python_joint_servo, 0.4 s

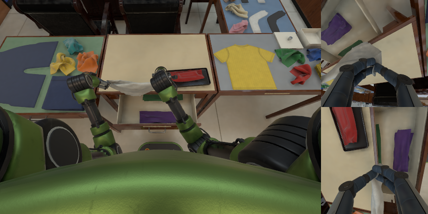R joints -35 3 116 -29 -73 -148, 508 -3 957, 23 0 -97, -97 -1 -23, 0, tips 0 -4 143, 12 4 144, -12 8 146. L joints 22 -5 123 0 -72 -140, 506 331 957, 35 -31 -88, 62 78 -2, 0, tips 0 6 142, 12 -6 145, -12 -7 145. Torso joints 659. Base. Head 0 69. Camera 88 1 1638, 36 0 -93, 0 -100 0
right.servo_j([-0.616, 0.053, 2.018, -0.501, -1.278, -2.590])
right.gripper.move(0.000)
right.move_thumb(0.000, -0.004, 0.143)
right.move_index(0.012, 0.004, 0.144)
right.move_middle(-0.012, 0.008, 0.146)
left.servo_j([0.387, -0.081, 2.155, 0.007, -1.264, -2.446])
left.gripper.move(0.000)
left.move_thumb(0.000, 0.006, 0.142)
left.move_index(0.012, -0.006, 0.145)
left.move_middle(-0.012, -0.007, 0.145)
torso.move(0.659)
base.move(0.000, 0.000, 0.000)
head.move(0.000, 1.198)

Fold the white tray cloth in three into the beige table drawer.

right.servo_j([-0.573, 0.109, 1.817, -0.540, -1.077, -2.533])
right.gripper.move(0.001)
right.move_thumb(0.000, 0.003, 0.140)
right.move_index(0.012, 0.000, 0.142)
right.move_middle(-0.012, 0.000, 0.142)
left.servo_j([0.342, 0.017, 1.942, -0.055, -1.147, -2.371])
left.move_thumb(0.000, 0.000, 0.140)
left.move_index(0.012, -0.001, 0.143)
left.move_middle(-0.012, 0.000, 0.142)
